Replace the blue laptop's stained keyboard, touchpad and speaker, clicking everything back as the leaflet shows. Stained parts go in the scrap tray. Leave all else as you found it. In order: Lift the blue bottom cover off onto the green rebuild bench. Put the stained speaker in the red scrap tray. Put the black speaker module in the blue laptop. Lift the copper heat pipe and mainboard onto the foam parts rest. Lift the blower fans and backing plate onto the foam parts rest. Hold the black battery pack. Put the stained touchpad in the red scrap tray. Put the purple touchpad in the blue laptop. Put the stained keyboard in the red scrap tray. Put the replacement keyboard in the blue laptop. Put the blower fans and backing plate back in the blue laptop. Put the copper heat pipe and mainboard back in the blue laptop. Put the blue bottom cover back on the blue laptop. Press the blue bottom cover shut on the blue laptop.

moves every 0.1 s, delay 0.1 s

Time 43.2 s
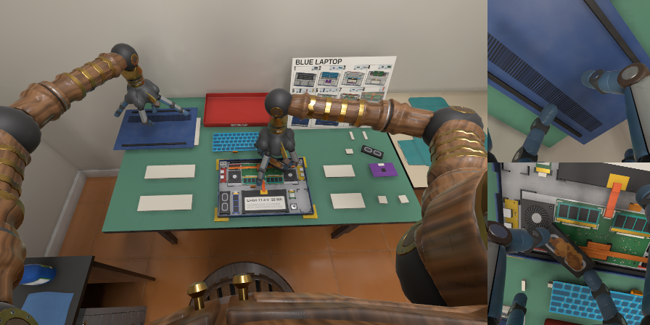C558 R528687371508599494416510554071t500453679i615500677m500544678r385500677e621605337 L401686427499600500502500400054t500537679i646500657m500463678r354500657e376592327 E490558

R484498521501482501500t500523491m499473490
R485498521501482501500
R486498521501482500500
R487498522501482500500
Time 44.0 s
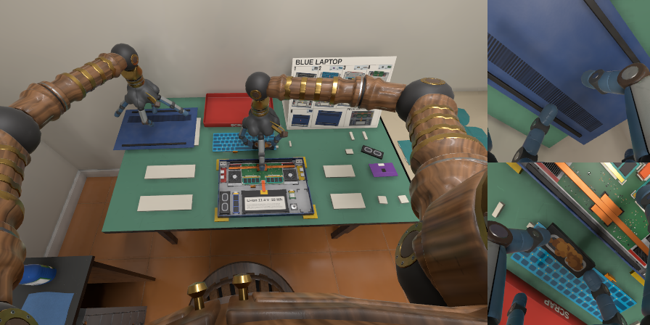C558 R516686393510600499400510501072t500454679i615500677m500545678r385500677e603595352 L401686427499600500502500400054t500537679i646500657m500463678r354500657e376592327 E490558

R490498543501499500500
R492498549
R495498552
R497499552e466497512
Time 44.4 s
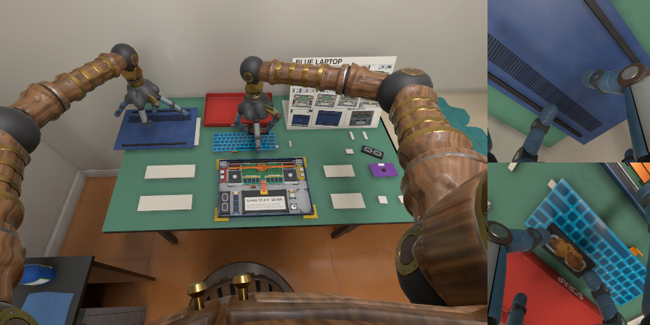C558 R513686414510599499400510500072t500454679i615500677m500545678r385500677e591594357 L401686427499600500502500400054t500537679i646500657m500463678r354500657e376592327 E490558

R498499551e463497512
R499501548e462498510
R500510536
R500518522
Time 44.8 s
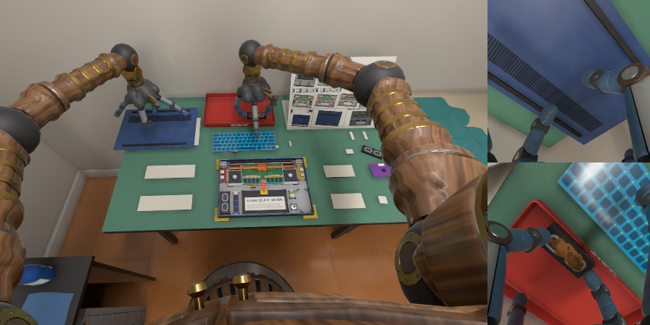C558 R513688435510600498400510500072t500454679i615500677m500545678r385500677e577593362 L401686426499600500502500400054t500537679i646500657m500463678r354500657e376592327 E490558

R501523509
R501522501
R501517498
R501512498
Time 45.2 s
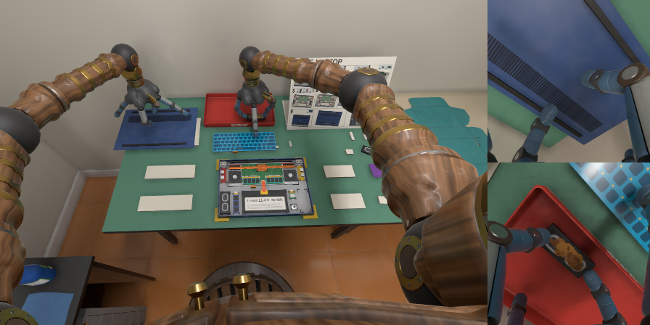C558 R513697437510600499400510500072t500454679i615500677m500545678r385500677e572598361 L401686426499600500502500400054t500537679i646500657m500463678r354500657e376592327 E490558

R501505499
hold
hold
Rt500517494m500479493
Rt500506498m500493498
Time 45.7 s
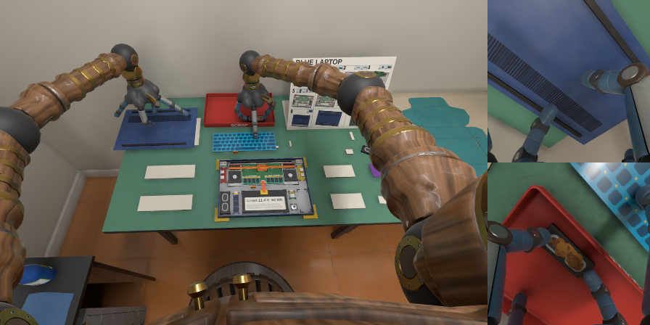C558 R513699437510600500400510500072t500453679i615500677m500545678r385500677e572599361 L401686426499600500502500400054t500537679i646500657m500463678r354500657e376592327 E490558

Rt500499500m500501500
Rt500499500
Rt500498500m500502500
Rt500498500m500503500
Rt500494500i509500496m500507500r491500496
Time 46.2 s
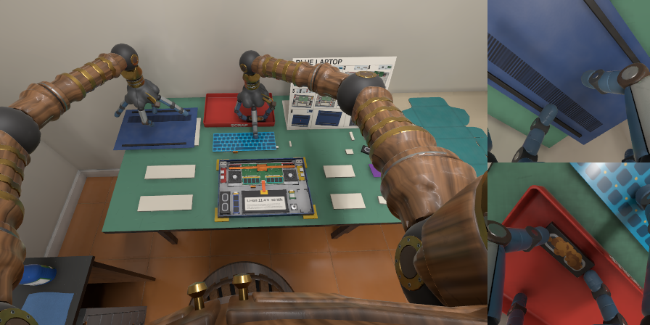C558 R513699437510600500400510500076t500451679i615500677m500547678r385500677e572599361 L401686426499600500502500400054t500537679i646500657m500463678r354500657e376592327 E490558

Rt500492500i519500490m500512501r483500491
Ri518500490m500513501r480500488
Ri516500490m500511501r481500487
Ri512500491m500509501r486500490
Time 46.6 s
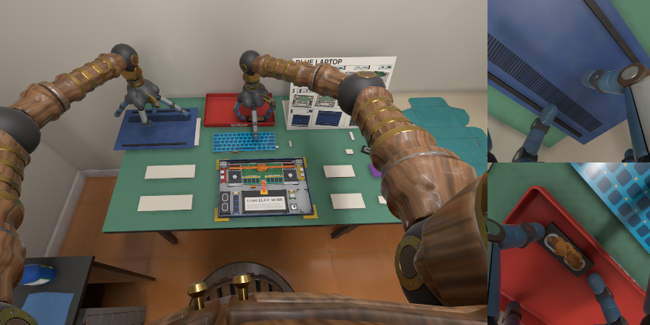C558 R513699437510600500400510500093t500443679i635500666m500556678r363500665e572599361 L401686426499600500502500400054t500537679i646500657m500463678r354500657e376592327 E490558

R500498499i510500492m500507501r491500493
R500494499
R500482499i504500497m500503501r498500498e497490504
R501471496m500497500e505484504
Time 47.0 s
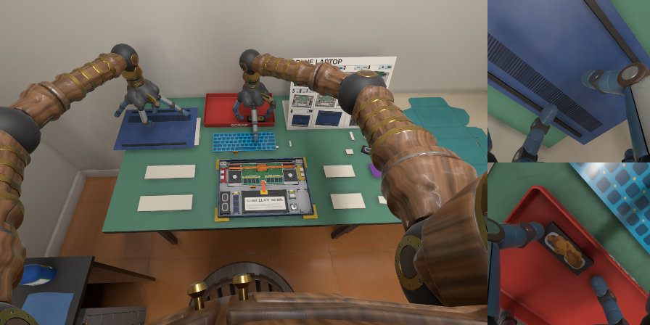C558 R513697437510600500400510500100t500443679i644500659m500563679r355500659e572598361 L401686426499600500502500400054t500537679i646500657m500463678r354500657e376592327 E490558

R502471484500501501500m500495500
R502478470499503502500m500495500
R502488457499504502500
R503496448499505503500m500498500e533506489
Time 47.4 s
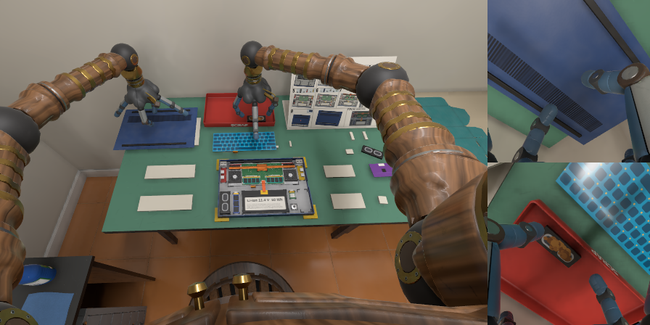C558 R513686426508600500400508504095t500443679i646500658m500558679r354500658e586593359 L401686426499600500502500400054t500537679i646500657m500463678r354500657e376592327 E490558

R503500444499505503500e534508486
R504500444499505503500e532509485
R510500445499506503500e534511482
R518500448499507503500e537512478
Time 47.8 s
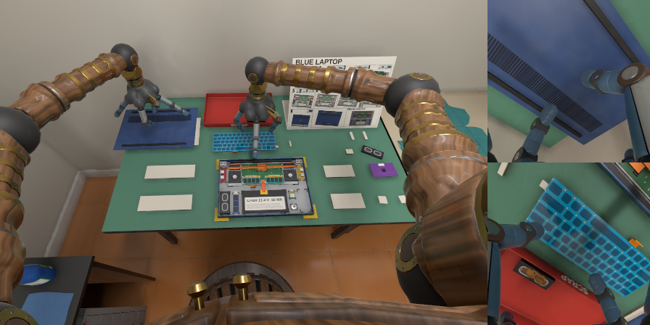C558 R514686405504600501401504511094t500443679i646500658m500557679r354500658e599595354 L401686426499600500502500400054t500537679i646500657m500463678r354500657e376592327 E490558

R530501455499507503500e539509475
R540502464498506501500
R548501477498505500500
R553502488498505499500
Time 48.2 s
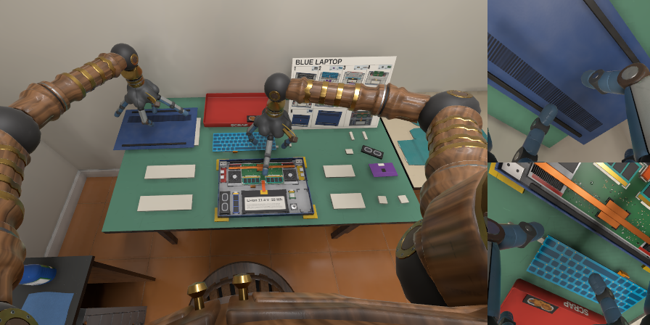C558 R530686387501600501402501521094t500443679i646500658m500557679r354500658e621598339 L401686427499600500502500400054t500537679i646500657m500463678r354500657e376592327 E490558

R555502497498505498500e532494475
R555501501498505498500e528490478
R555500502499504498500
R555500503499504499500
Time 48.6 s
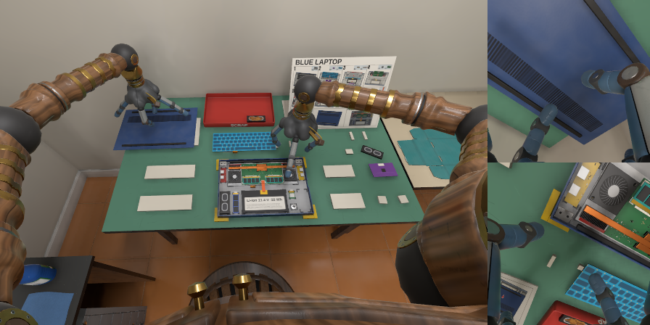C558 R552687387503600499404503528094t500443679i646500658m500557679r354500658e632596330 L401686427499600500502500400054t500537679i646500657m500463678r354500657e376592327 E490558

R555500502499505499500
R554501502500505498500e519492479
R554501503500504498500e517490481
R554500503499504498500
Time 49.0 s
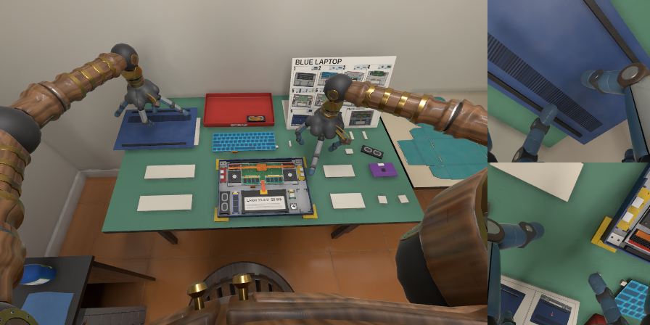C558 R576687388504600498406504534094t500443679i646500658m500557679r354500658e643593318 L401685427499600500502500400054t500537679i646500657m500463678r354500657e375592327 E490558

R554500502499504498500
R554500502500505498500
R554500503500505498500e511493484
R554499503500504498500e509492487
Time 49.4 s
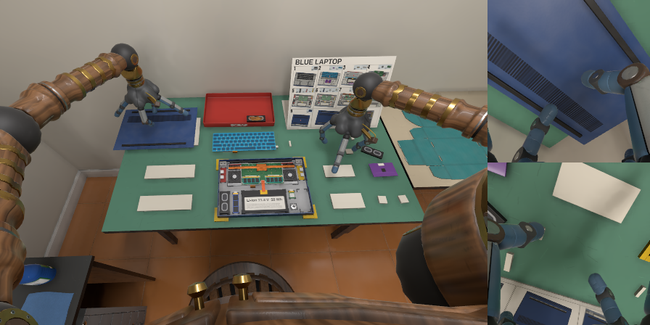C558 R600688389506600497409506540094t500443679i646500658m500557679r354500658e650591307 L401685427499600500502500400054t500537679i646500657m500463678r354500657e375592327 E490558

R554499503500504498500e507494489
R553500502500505498500e506496489
R554500502500504498500e505497491
R551500502500504498500e503498495
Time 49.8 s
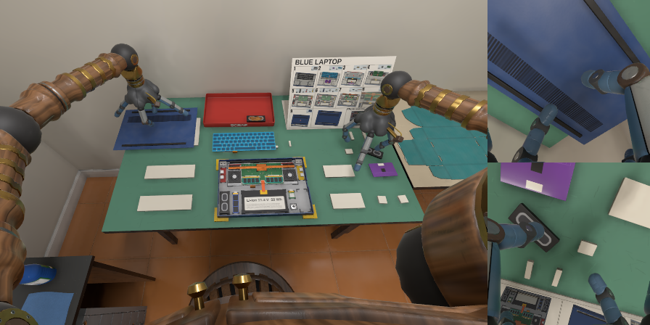C558 R627689390507600495412509546094t500443679i646500658m500557679r354500658e655587299 L400686427499600500502500400054t500537679i646500657m500463678r354500657e375592328 E490558

R531499501
hold
hold
hold
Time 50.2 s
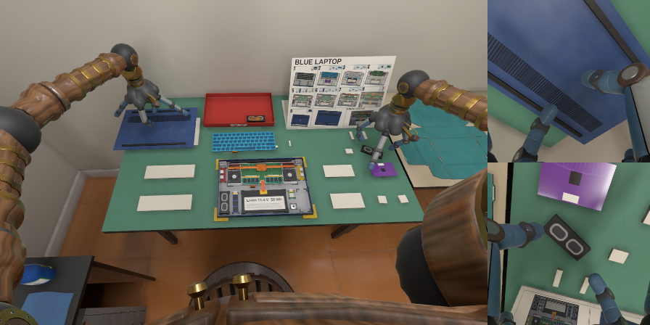C558 R635689391508600495413510548094t500443679i646500658m500557679r354500658e656587298 L400685427499600500502500400054t500537679i646500657m500463678r354500657e375592328 E490558

hold
hold
Rt500505500m500494500
hold
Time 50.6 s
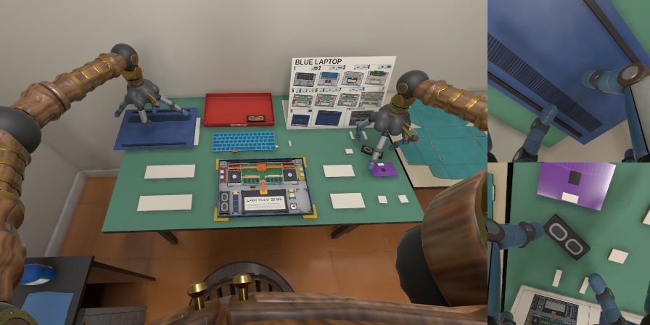C558 R635689391509600495413510548092t500444679i646500658m500556679r354500658e656587298 L400685427499600500502500400054t500537679i646500657m500463678r354500657e375592328 E490558

Rt500505500m500495500
Rt500504499m500494498r501500501
Rt500509497i497500503m500487496r505500504
Rt500501500i500500499m500500501r500500499
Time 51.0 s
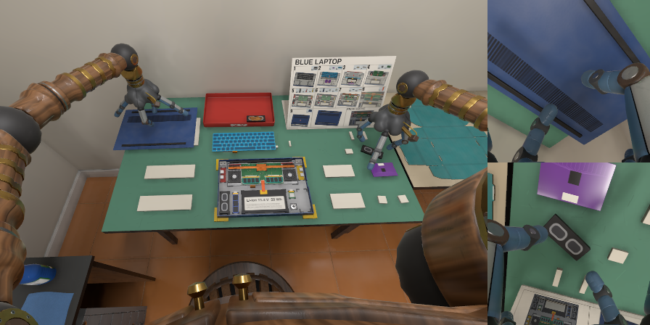C558 R635689391509600495413510548075t500452678i645500658m500546677r356500659e656587298 L400685427499600500502500400054t500537679i646500657m500463678r354500657e375592328 E490558

Rt500498501i501500499m500504501r498500498
Rm500506502
R499498499
hold
hold
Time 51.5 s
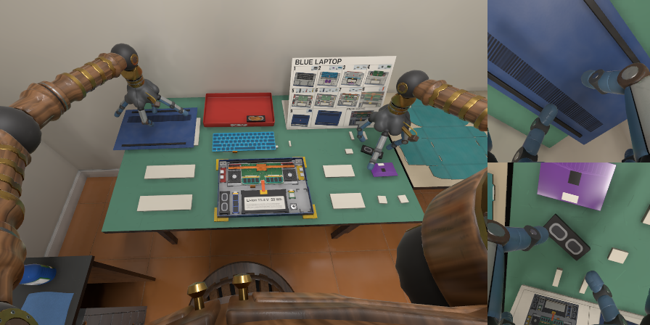C558 R635688391509600495413510548080t500450679i646500657m500550679r354500657e656587298 L400685427499600500502500400054t500537679i646500657m500463678r354500657e375592328 E490558

hold
R500512498
R501524497
R501524498
R501516498
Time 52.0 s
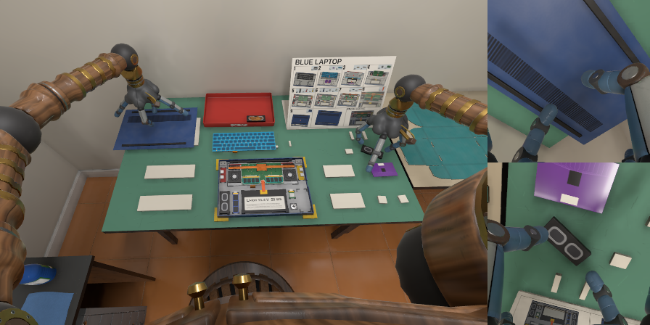C558 R635695390508600495413510548080t500450679i646500657m500550679r354500657e654591298 L400685427499600500502500400054t500537679i646500657m500463678r354500657e375592328 E490558

R500510498
R500507498501499500500
R500503499
hold
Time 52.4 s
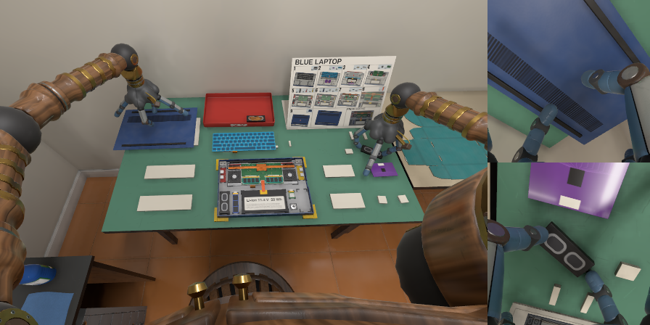C558 R636700390508600496412509547079t500450679i646500657m500549678r354500657e654594297 L400685427499600500502500400054t500537679i646500657m500463678r354500657e375592328 E490558

hold
R500501498t500502500m500498500
Rt500504500m500496500
Rt500504500
Rt500504500
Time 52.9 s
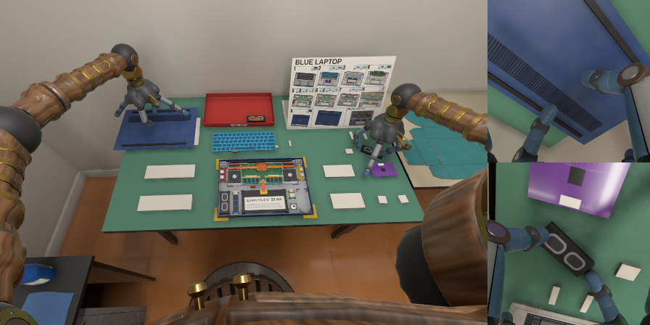C558 R636700390508600496412509547075t500453679i646500657m500548678r354500657e654594297 L401686427499600500502500400054t500537679i646500657m500463678r354500657e376592328 E490558

Rt500504500m500501500
Rt500503499i499500501m500495499r501500501
Rt500510496i496500504m500484495r506500505
Rt500517493i493500506m500473490r507500506
Rt500520492i491500507m500471489r508500506
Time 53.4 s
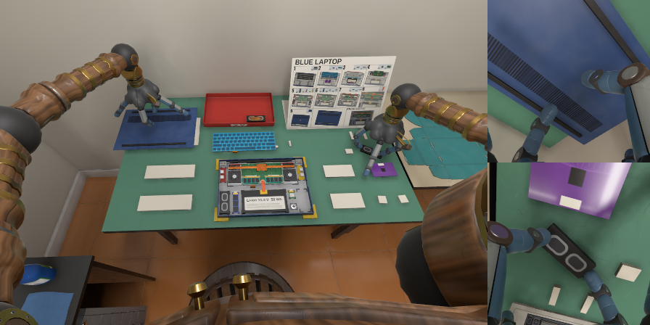C558 R636700390508600496412509547072t500455678i642500661m500546678r358500661e654594297 L400686427499600500502500400054t500537679i646500657m500463678r354500657e376592328 E490558

Ri490500507r508500506
Ri494500505r508500506
R499499498i498500501r508500505
Rr508500505
